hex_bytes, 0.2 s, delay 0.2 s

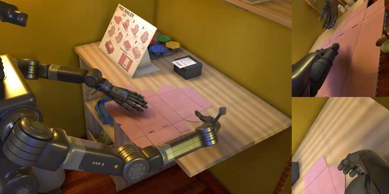R 277 819 1015, -31 16 94, 81 56 17, 60, tips 15 10 124, 21 84 126, 4 84 125, -12 85 122, -28 87 109. L -58 902 1139, 33 94 6, -89 29 36, 26, tips 52 -105 74, 26 -140 101, 4 -153 102, -18 -145 98, -40 -123 85. Base. Camera 1797, 2 58 81, 100 -4 0

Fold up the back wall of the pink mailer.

8007F97FD8008008006028008008008008008008008008008008008008008008007DF7FE8768B56F9825B6B80D80380180080080080080080080080080080080180E800800800
